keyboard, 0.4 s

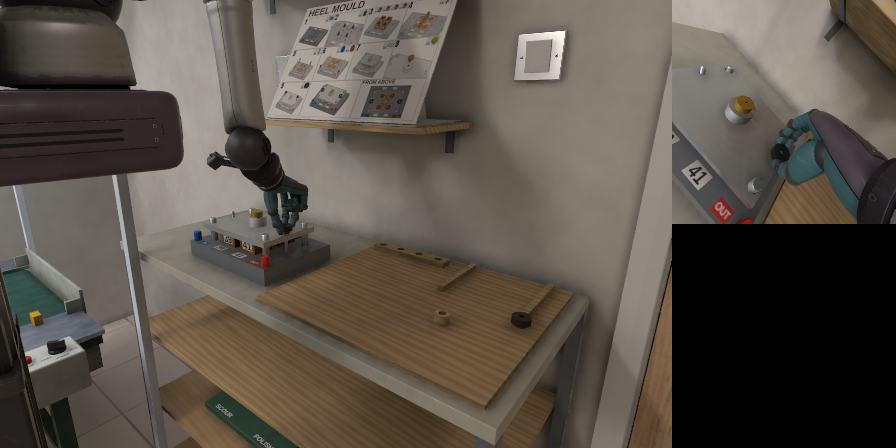R -115 275 904, 6 99 16, 38 -17 91, 23, tips 15 27 124, 24 63 125, 6 65 125, -10 40 59, -21 40 54. Base. Camera 380, 0 29 96, 100 1 0

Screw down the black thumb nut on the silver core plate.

> e31 x15 ring 0 0 -1 little 0 0 -1
